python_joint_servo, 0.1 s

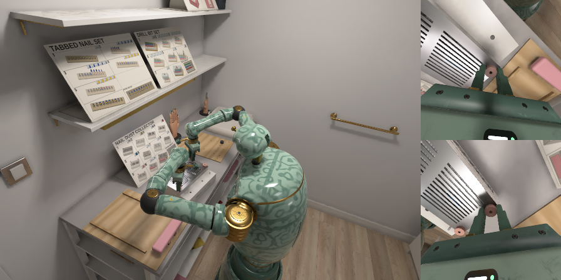R joints 126 40 -118 98 132 -89 21, 540 -216 111, 0 0 -100, 85 -53 0, 25. L joints 107 19 -90 102 129 -111 -38, 473 37 111, 1 1 -100, -39 92 1, 25. Torso joints 221. Base. Camera 12 754 971, 33 -77 -55, -90 -43 7
right.servo_j([2.208, 0.690, -2.065, 1.716, 2.307, -1.557, 0.363])
right.gripper.move(0.025)
left.servo_j([1.862, 0.338, -1.568, 1.784, 2.248, -1.936, -0.663])
left.gripper.move(0.025)
torso.move(0.221)
base.move(0.000, 0.000, 0.000)

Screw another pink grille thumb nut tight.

right.servo_j([2.264, 0.658, -2.153, 1.711, 2.331, -1.486, 0.797])
right.gripper.move(0.021)
left.servo_j([1.789, 0.333, -1.482, 1.782, 2.247, -2.040, -1.087])
left.gripper.move(0.020)
